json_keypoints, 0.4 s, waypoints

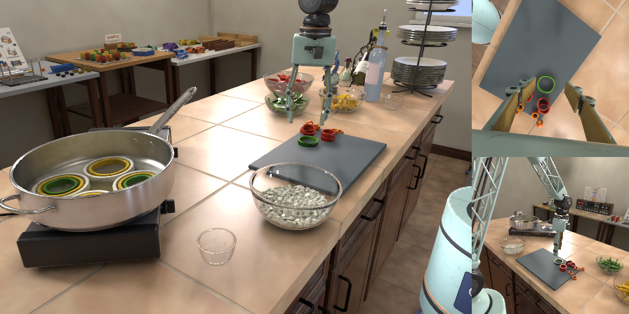R -13 -573 114, 2 0 -100, 44 -90 1, 82. Base. Camera 1004 -106 493, -73 -53 -43, -59 81 0
{"arm": {"points": [-15.9, -572.9, 234.3, -35.5, -526.7, 113.9, 9.1, -618.7, 114.8]}, "base": [0.0, 0.0, 0.000]}

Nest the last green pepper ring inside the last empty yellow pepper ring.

{"arm": {"points": [-34.4, -570.3, 209.8, -56.9, -524.1, 89.9, -12.4, -616.2, 89.7]}, "base": [-0.1, 0.0, 0.000]}
